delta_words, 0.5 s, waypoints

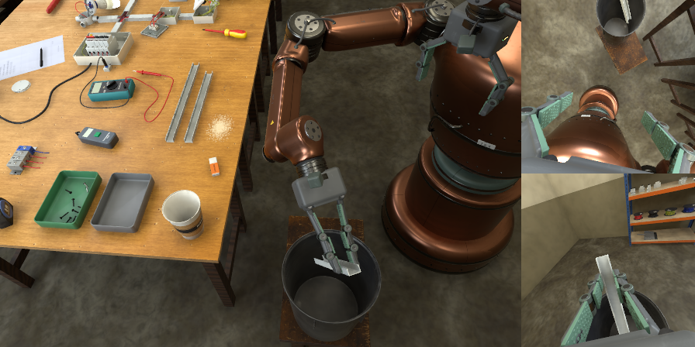R 104 707 309, 27 50 -82, -95 0 -31, 24. L 351 546 596, 0 100 0, -62 0 78, 138. Camera 1592, -7 79 60, 100 9 0

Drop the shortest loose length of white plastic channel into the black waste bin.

R right 1 down 135 away 5 tipaway 0 close 4 L away 1
